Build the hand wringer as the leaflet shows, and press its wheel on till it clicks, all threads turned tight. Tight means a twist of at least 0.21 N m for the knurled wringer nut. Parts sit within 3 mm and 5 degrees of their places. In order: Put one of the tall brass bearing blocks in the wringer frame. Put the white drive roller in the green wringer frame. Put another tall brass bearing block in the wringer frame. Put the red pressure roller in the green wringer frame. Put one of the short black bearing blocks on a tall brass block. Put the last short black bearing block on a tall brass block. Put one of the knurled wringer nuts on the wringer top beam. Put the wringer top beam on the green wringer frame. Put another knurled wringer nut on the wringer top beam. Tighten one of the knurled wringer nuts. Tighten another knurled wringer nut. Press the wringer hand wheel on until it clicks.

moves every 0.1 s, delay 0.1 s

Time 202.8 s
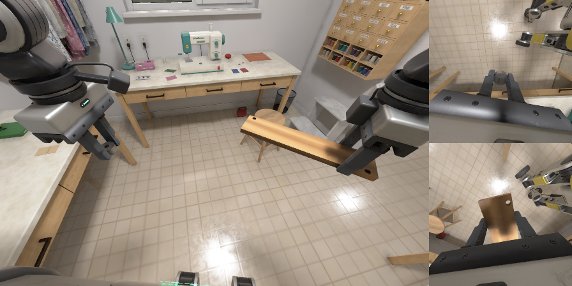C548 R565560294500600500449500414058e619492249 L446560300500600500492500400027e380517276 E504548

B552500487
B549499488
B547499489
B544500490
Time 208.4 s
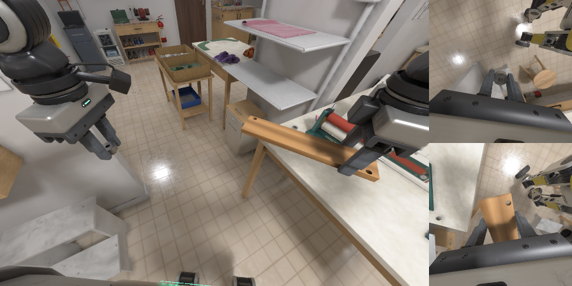C548 R566560294500600500449500414058e620492246 L446560300500600500492500400027e382516280 E504548

B562496430
B560496433
B557497436
B554497439
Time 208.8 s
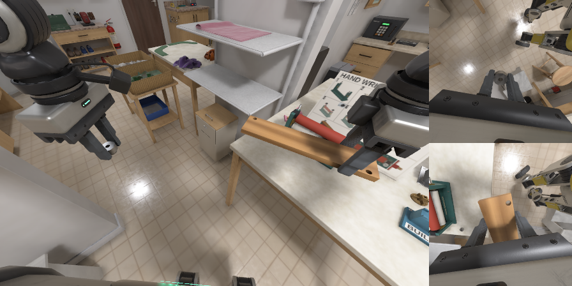C548 R566560294500600500449500414058e619492246 L446560300500600500492500400027e382516279 E504548

B551497442
B548497445
B544498449
B541499453
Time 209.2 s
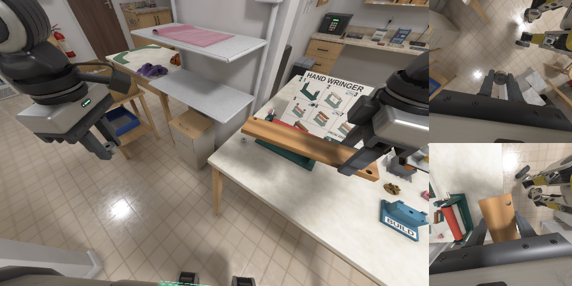C548 R566560294500600500449500414058e619492246 L446560300500600500492500400027e381516277 E504548

L499499499 B538499458
B535499462
B531499466
B526499469
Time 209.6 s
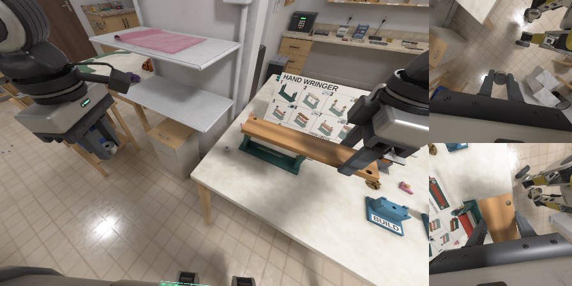C548 R566560294500600500449500414058e619492246 L446560300500600500492500400027e381517276 E504548

R499499500 B522499474
B519500479
B515500483
L499500499 B511500488
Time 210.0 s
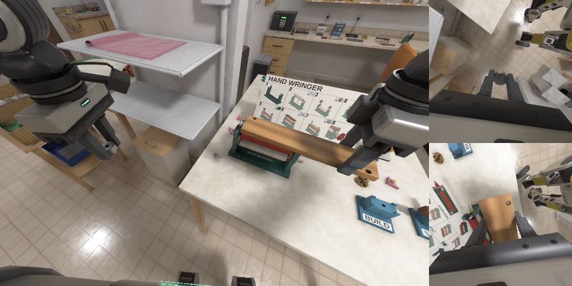C548 R565560294500600500449500414058e618492246 L446560300500600500492500400027e380517274 E504548

B507500493
hold
hold
hold
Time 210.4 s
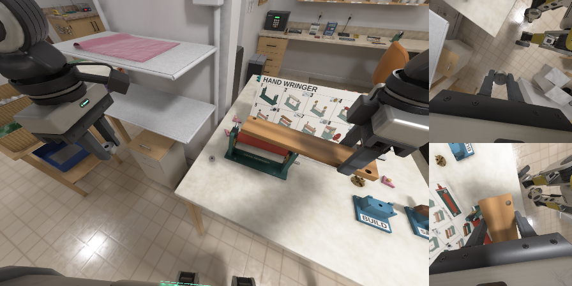C548 R565560294500600500449500414058e618492246 L446560300500600500492500400027e380517272 E504548

L500500500
hold
hold
hold
